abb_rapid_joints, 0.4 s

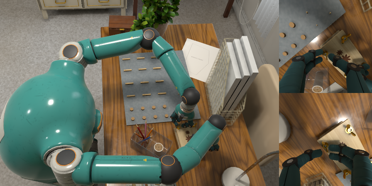R joints 119 39 -98 62 -72 75 72, 628 -96 74, 1 0 -100, -89 46 0, 14, tips 0 -16 130, 12 15 131, -12 15 131. L joints 123 38 -96 81 -75 75 26, 544 20 92, -1 0 -100, 77 -63 -1, 14, tips 0 16 145, 12 -14 147, -12 -15 147. Torso joints 395. Base. Camera 242 -558 1271, 9 54 -84, 99 -9 5
T_ROB_R: MoveAbsJ [118.7,39.3,-98.2,62.1,-72.3,74.9,72.5], vmax, fine, tool0;
T_ROB_R: g_MoveTo 14.0;
T_ROB_R: Set_thumb [0.0,-15.9,129.6];
T_ROB_R: Set_index [11.5,15.2,131.0];
T_ROB_R: Set_middle [-11.5,15.0,131.2];
T_ROB_L: MoveAbsJ [122.8,38.5,-95.7,80.9,-74.8,74.8,26.0], vmax, fine, tool0;
T_ROB_L: g_MoveTo 13.6;
T_ROB_L: Set_thumb [0.0,16.0,145.5];
T_ROB_L: Set_index [11.5,-14.4,146.6];
T_ROB_L: Set_middle [-11.5,-15.0,146.7];
Set_torso [395.5];
Set_base [0.0,0.0,0.0];

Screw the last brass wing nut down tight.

T_ROB_R: MoveAbsJ [117.0,40.1,-95.1,63.7,-74.8,76.1,22.3], vmax, fine, tool0;
T_ROB_R: g_MoveTo 13.7;
T_ROB_R: Set_thumb [0.0,-16.3,129.8];
T_ROB_R: Set_index [11.5,15.1,131.2];
T_ROB_R: Set_middle [-11.5,15.1,131.1];
T_ROB_L: MoveAbsJ [125.6,38.2,-100.4,81.9,-71.6,71.9,77.4], vmax, fine, tool0;
T_ROB_L: g_MoveTo 13.4;
T_ROB_L: Set_thumb [0.0,16.4,145.6];
T_ROB_L: Set_index [11.5,-15.5,146.5];
T_ROB_L: Set_middle [-11.5,-15.5,146.7];
Set_torso [396.4];
